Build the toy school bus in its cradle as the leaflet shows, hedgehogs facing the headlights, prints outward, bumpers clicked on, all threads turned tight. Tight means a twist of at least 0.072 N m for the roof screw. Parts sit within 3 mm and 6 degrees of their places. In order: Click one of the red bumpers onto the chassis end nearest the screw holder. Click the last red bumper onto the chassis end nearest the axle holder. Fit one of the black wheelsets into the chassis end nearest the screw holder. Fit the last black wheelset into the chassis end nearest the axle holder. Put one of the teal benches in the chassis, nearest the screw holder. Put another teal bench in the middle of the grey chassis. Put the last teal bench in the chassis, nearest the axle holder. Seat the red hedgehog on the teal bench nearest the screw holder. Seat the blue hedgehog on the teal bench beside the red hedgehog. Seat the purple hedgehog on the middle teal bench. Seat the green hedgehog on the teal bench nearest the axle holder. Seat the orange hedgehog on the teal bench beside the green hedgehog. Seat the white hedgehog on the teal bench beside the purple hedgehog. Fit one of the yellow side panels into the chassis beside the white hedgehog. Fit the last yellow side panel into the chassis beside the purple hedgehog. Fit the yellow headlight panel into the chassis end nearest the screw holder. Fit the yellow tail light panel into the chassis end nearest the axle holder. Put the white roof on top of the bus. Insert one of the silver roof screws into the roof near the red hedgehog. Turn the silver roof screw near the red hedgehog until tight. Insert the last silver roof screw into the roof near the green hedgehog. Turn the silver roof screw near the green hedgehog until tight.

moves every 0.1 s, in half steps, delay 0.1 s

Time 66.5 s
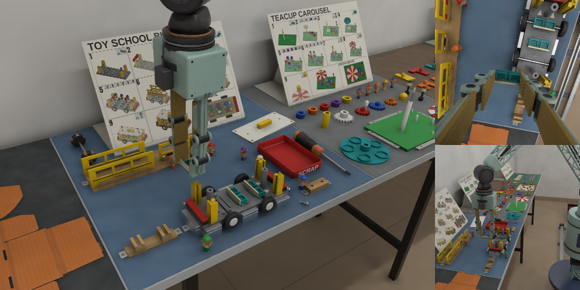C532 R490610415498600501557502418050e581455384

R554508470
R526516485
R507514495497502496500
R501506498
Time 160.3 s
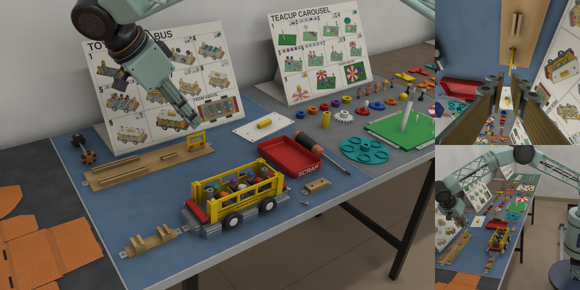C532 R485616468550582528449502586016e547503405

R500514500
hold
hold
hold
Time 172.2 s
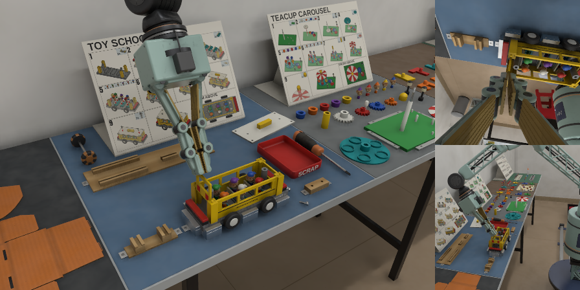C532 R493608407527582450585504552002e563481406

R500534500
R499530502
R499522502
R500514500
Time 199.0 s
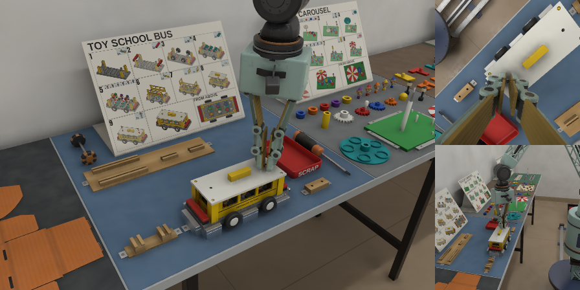C532 R528615424500600500409500541007e600443390

R500500500500584500500
R500500500500584500500
R500500500500584500500
R500500500499584502500
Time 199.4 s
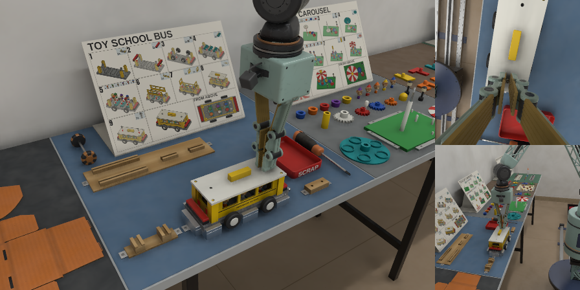C532 R528615424500600500450500587007e600443390

R500500500499584502500
R500500500498584499500
R500500500498584499500
R501500498500584500500
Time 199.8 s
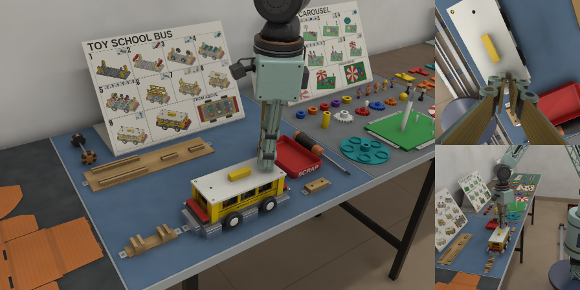C532 R528615424500600500510500599007e600443390

R501500498500584500500
R501500498500584500500
R500500500498584499500
R501500498498584499500
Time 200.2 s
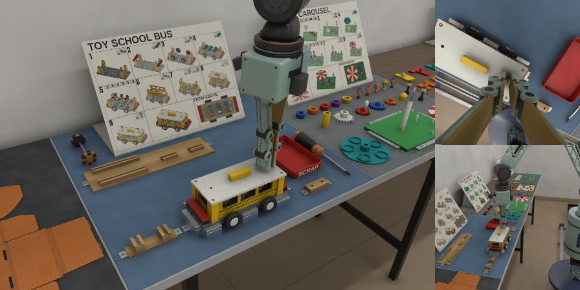C532 R528615424500600501566500575007e600443390

R501500498499584502500
R501500498499584502500
R501500498500584500500
R498500499498584499500
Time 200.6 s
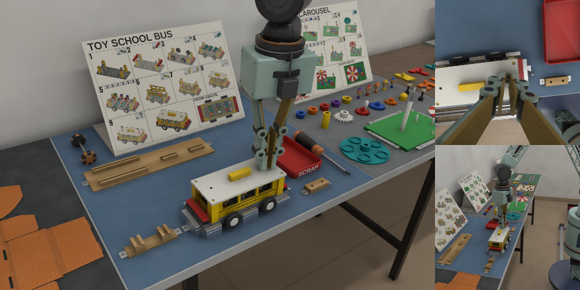C532 R528615424499600501598501521007e600443390

R499500497498584499500
R500500500500584500500
R501500498500584500500
R501500498499584502500
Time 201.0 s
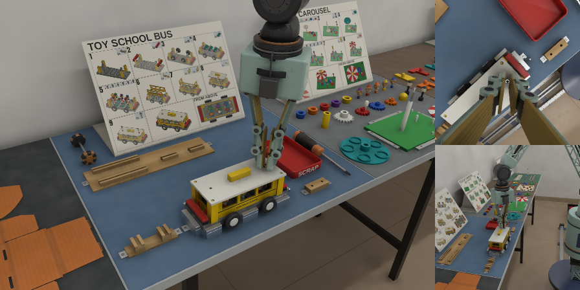C532 R528615424500600500592500460007e600443390

R500500500499584502500
R500500500500584500500
R500500500498584499500
R498498499500584500500
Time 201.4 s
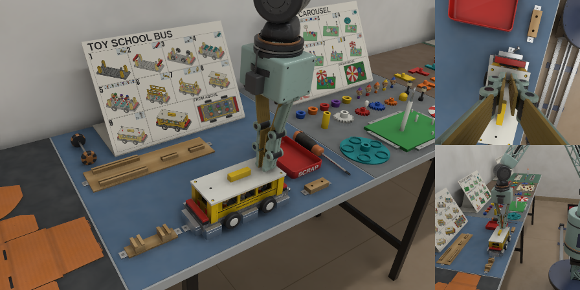C532 R528616424500600500551500414007e600443390

R500498500499584502500
R500498500500584500500
R500498500500578500500
R498500499500550500500
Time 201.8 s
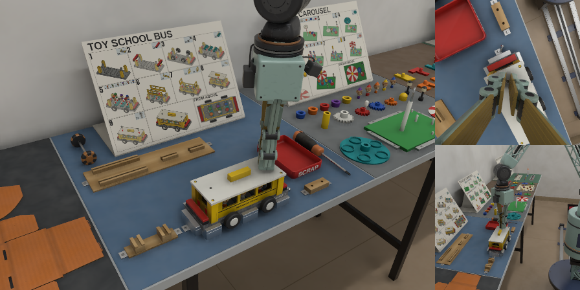C532 R528616424500600500491500400007e600443390

hold
hold
hold
R500498500500500500510
R500498500500500500505
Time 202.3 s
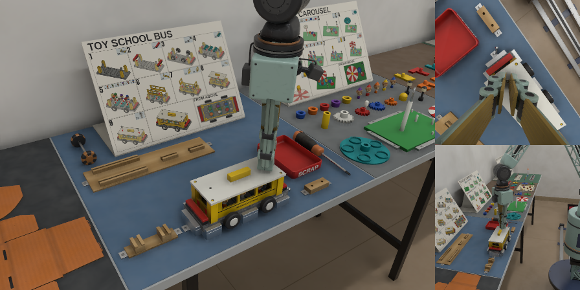C532 R528616424500600500477500403007e600443390

hold
hold
R500500500500480500500
R500502500500448500500
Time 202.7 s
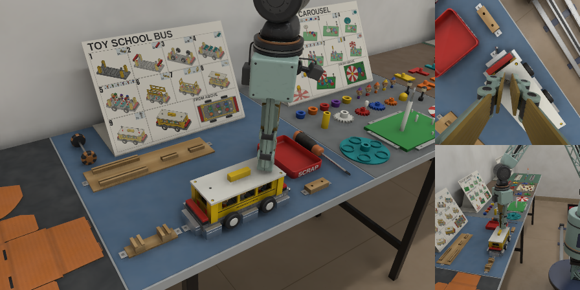C532 R528615424500600500478500402013e600443390

R500500500500424500500
R500500500500416500500
R500500500500416500500
R500500500500416500500
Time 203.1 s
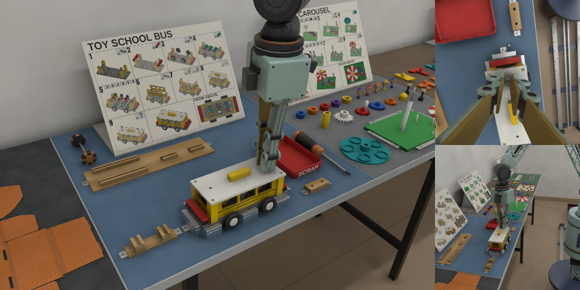C532 R528615424500600500532500405013e600443390

R500500500500416500500
R500500500500414500500
R500500500500414500500
R500500500500416500500
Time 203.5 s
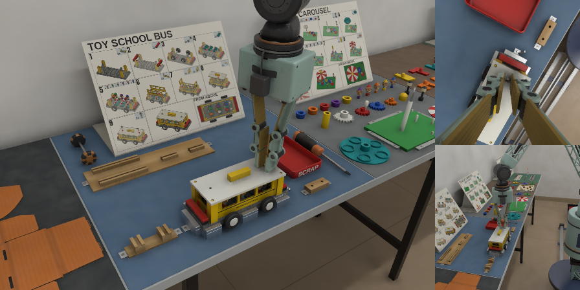C532 R528615424500600500582500443013e600443390

R500500500500416500500
R500500500500416500500
R500500500500416500500
R500500500500418500500
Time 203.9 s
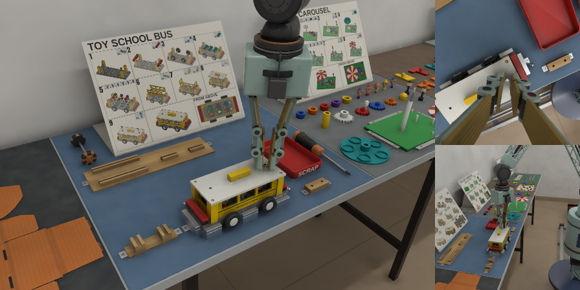C532 R528615424500600500600500502013e600443390

R500500500500416500500
R500500500500416500500
R500500500500416500500
R500500500502416501500
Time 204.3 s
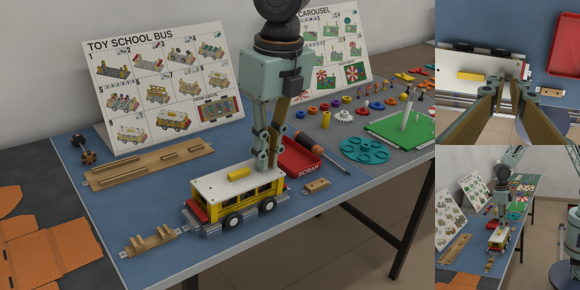C532 R528615424500600500580500560013e600443390

R500500500502416501500
R500500500500416500500
R500500500500416500500
R500500500500416500500
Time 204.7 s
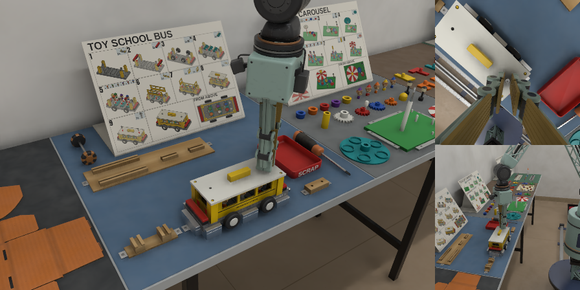C532 R528615424500600500530500595013e600443390

R500500500500416500500
R499500502500416500500
R500500500500416500500
R500500500502416501500
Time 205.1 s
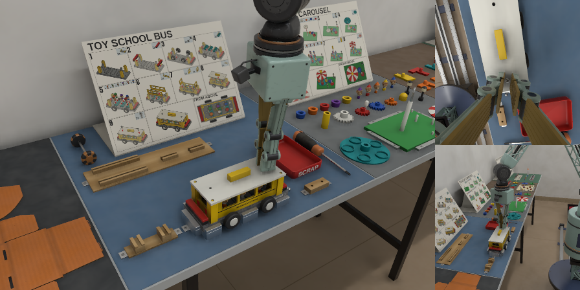C532 R528615424500600500468500595013e600443390

R500500500502416501500
R502500501500416500500
R500500500501416498500
R500500500500416500500
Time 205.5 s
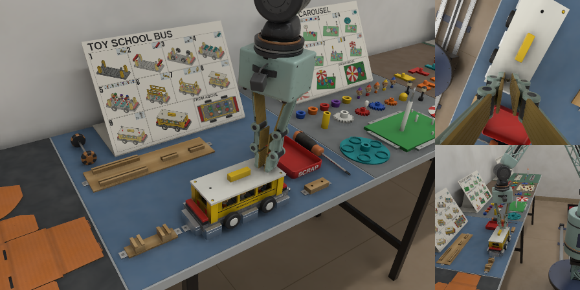C532 R528615424500600500419500558013e600443390

R501500498500416500500
R502500501500416500500
R498500499500416500500
R500500500500416500500
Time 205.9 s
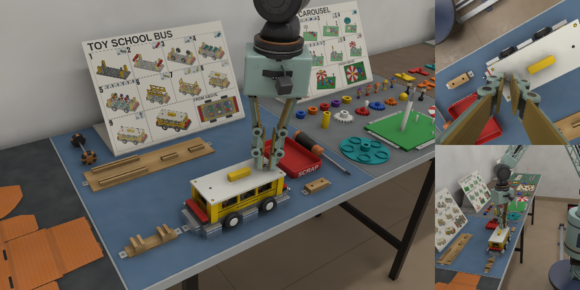C532 R528615424500600500400500500013e600443390

R500500500500416500500
R500500500500416500500
R500500500500416500500
R500500500500422500500
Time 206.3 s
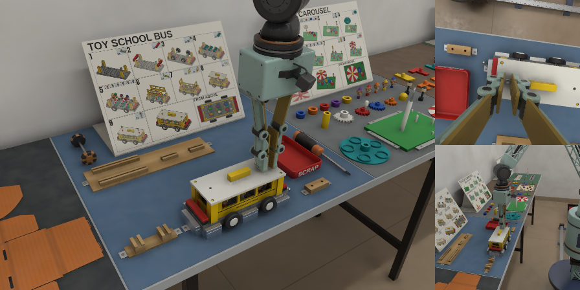C532 R528615424500600500419500441013e600443390

R500500500500450500500
hold
hold
hold
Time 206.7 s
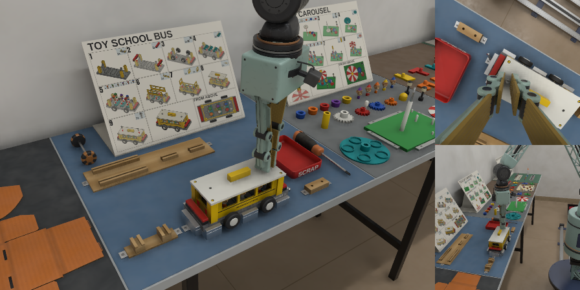C532 R528615424500600500440500420013e600443390

R500500500500500500487
hold
hold
hold
R500500500500506500500
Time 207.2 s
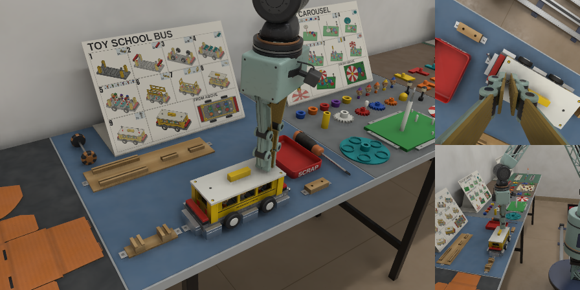C532 R528615424500600500440500420007e600443390

R500500500500536500500
R500500500500568500500
R500500500500582500500
R500500500500584500500
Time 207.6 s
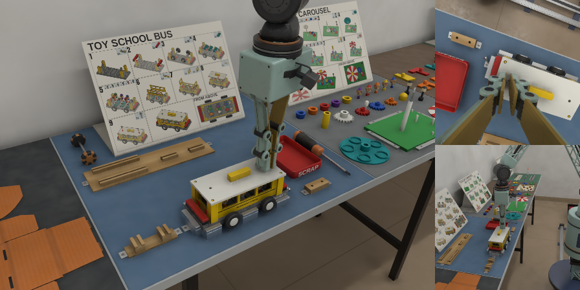C532 R528615424500600500422500437007e600443390

R500500500500584500500
R502500501500584500500
R502500501500584500500
R500500500500584500500
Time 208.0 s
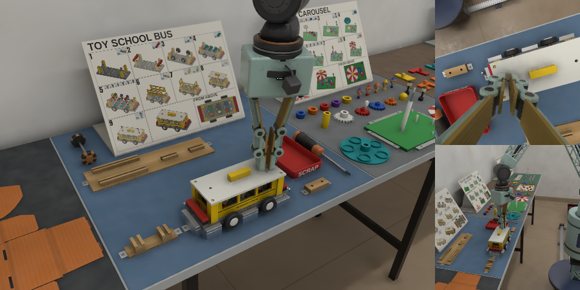C532 R528616424500600500400500495007e600443390

R500500500500584500500
R500500500500584500500
R500498500500584500500
R500498500500584500500
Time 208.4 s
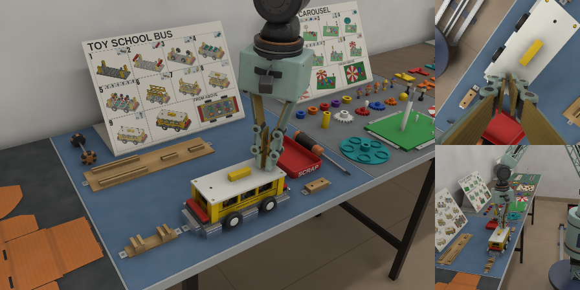C532 R528616424500600500416500555007e600443390

R500498500500584500500
R500498500500584500500
R500498500500584500500
R500498500500584500500
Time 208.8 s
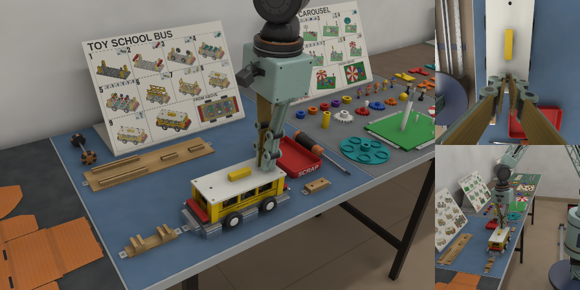C532 R528616424500600500464500593007e600443390

R500498500500584500500
R500498500500584500500
R501498498499584502500
R501498498499584502500
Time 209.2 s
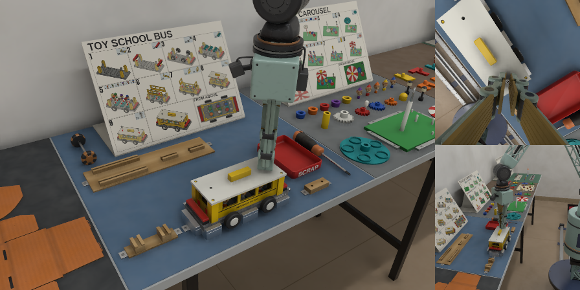C532 R528616424500600501525499597007e600443390

R501498498500584500500
R500500500498584499500
R500500500498584499500
R500500500498586499500
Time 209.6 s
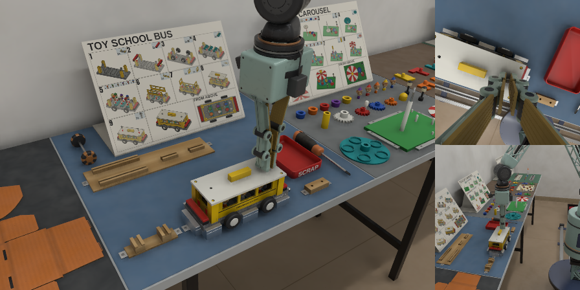C532 R528615424500600501577500564007e600443390

R501498498500584500500
R501498498500584500500
R501498498500584500500
R500500500500584500500
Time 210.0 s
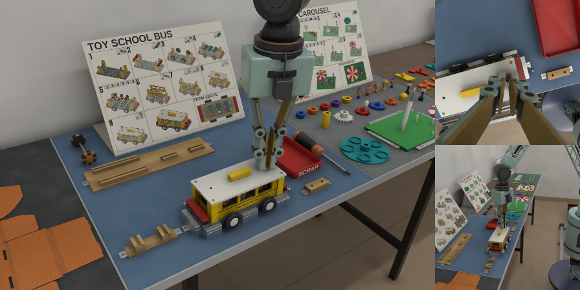C532 R528615424500600501600500506007e600443390

R500500500499584502500
R500500500499584502500
R500498500498584499500
R500498500498584499500
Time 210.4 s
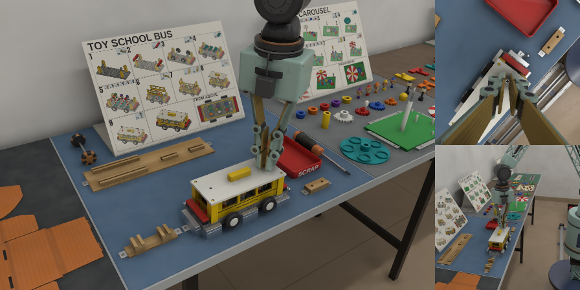C532 R528616424499600500584501446007e600443390

R500498500500584500500
R501498498500584500500
R500498500500584500500
R500498500500584500500
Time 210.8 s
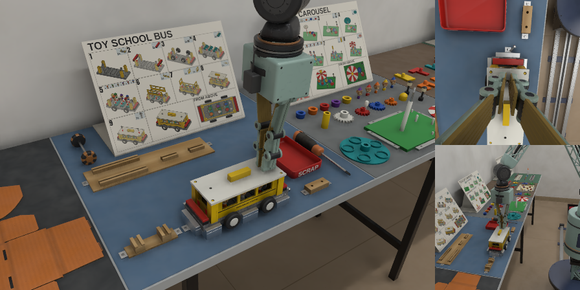C532 R528616424500600500537500407007e600443390

R500498500500584500500
R500498500500566500500
R500498500500532500500
hold
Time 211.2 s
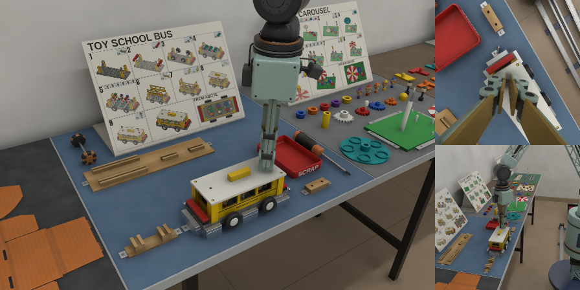C532 R528616424500600500480500402007e600443390

hold
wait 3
R500496500
hold
hold
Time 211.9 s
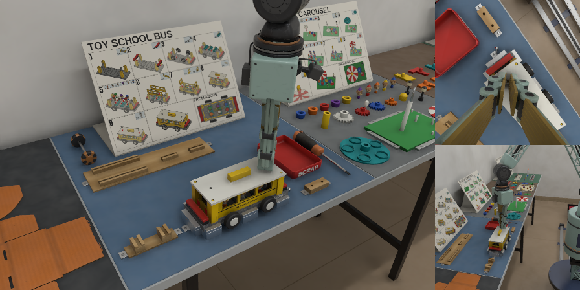C532 R528615424500600500477500403007e600443390

hold
R500498500499500502510
R500498500500500500505
hold
hold
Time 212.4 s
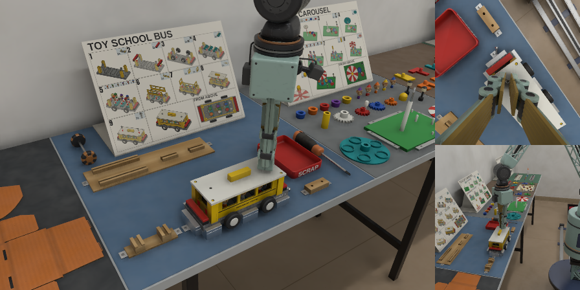C532 R528615424500600500477500403014e600443390

R500500500500496500500
R500502500500466500500
R500500500500434500500
R500500500500418500500
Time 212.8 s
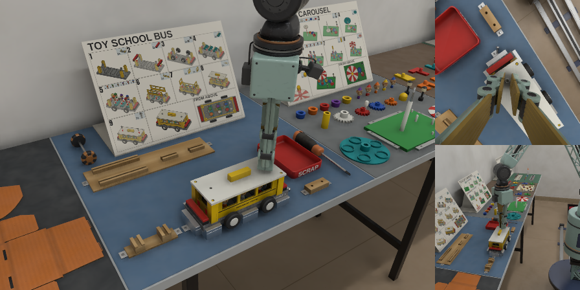C532 R528615424500600500487500401013e600443390

R500500500500414500500
R500500500500416500500
R500500500500416500500
R500500500500416500500
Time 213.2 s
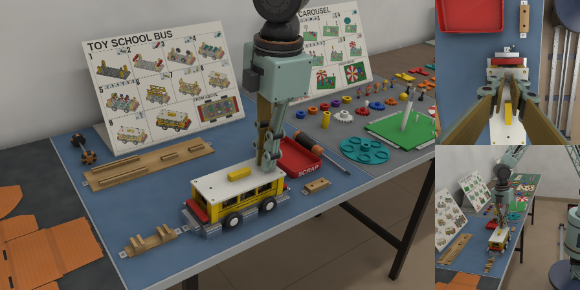C532 R528615424500600500546500411013e600443390

R500500500500416500500
R500500500500416500500
R500500500500416500500
R500500500500416500500
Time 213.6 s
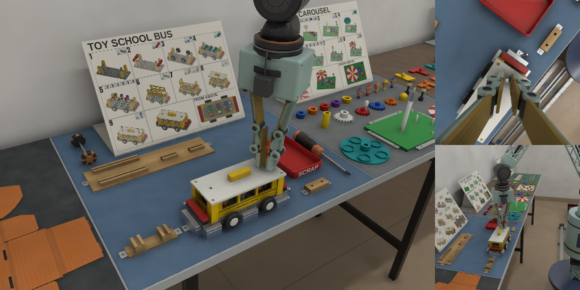C532 R528615424500600500589500455013e600443390

R500500500500416500500
R500500500500416500500
R500500500500416500500
R502500501500416500500
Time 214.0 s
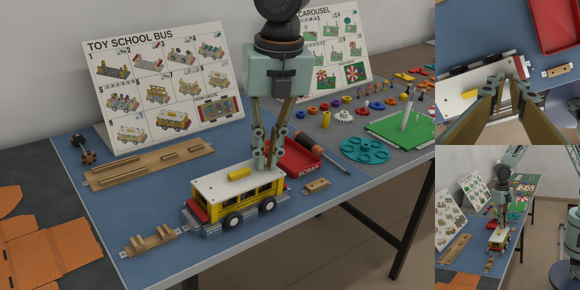C532 R528615424500600500599500516013e600443390

R500500500500416500500
R500500500500416500500
R500500500500416500500
R500500500500416500500
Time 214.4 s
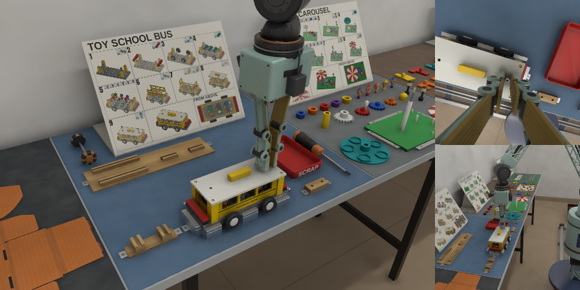C532 R528615424500600500570500571013e600443390

R500500500500416500500
R500500500502416501500
R500500500502416501500
R500500500500416500500
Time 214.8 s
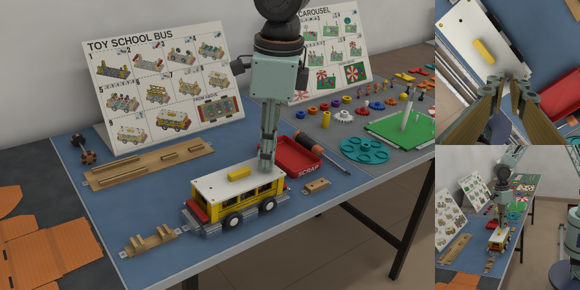C532 R528615424500600500515500599013e600443390

R500500500500416500500
R500500500500416500500
R500500500500416500500
R500500500500416500500
